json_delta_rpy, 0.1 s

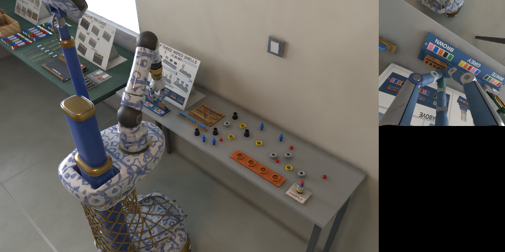R 426 238 844, 1 0 -100, 1 100 0, 0, tips 0 -6 145, 7 3 145, -8 4 145. Base. Camera -623 -1099 2099, 52 55 -66, 70 -72 -4

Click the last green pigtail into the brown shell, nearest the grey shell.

{"arm": {"position": {"x": 0.6, "y": 0.1, "z": 0.4}, "index": {"index_x": 1.0, "index_y": 0.1, "index_z": 0.1}, "middle": {"middle_x": -1.3, "middle_y": 0.1, "middle_z": 0.0}}}
